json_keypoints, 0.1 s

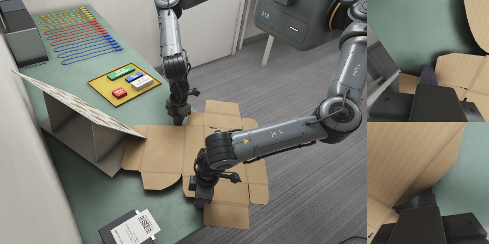R 461 -80 832, -1 -1 -100, 26 -97 1, 0. L 595 261 834, 13 1 -99, -61 -79 -8, 0. Base. Camera 891 580 1622, -41 -59 -70, -84 54 3
{"right": {"points": [461.5, -78.7, 952.1, 458.2, -69.9, 832.1, 463.3, -89.3, 832.2]}, "left": {"points": [579.8, 260.8, 953.0, 588.9, 253.5, 833.1, 601.1, 269.3, 834.7]}, "base": [0.0, 0.0, 0.000]}

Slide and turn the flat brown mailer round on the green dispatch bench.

{"right": {"points": [464.5, -78.0, 951.3, 461.6, -66.7, 831.3, 467.8, -90.9, 831.4]}, "left": {"points": [578.7, 259.9, 951.2, 587.4, 252.2, 831.3, 599.8, 268.2, 832.9]}, "base": [-0.1, 0.0, 0.000]}
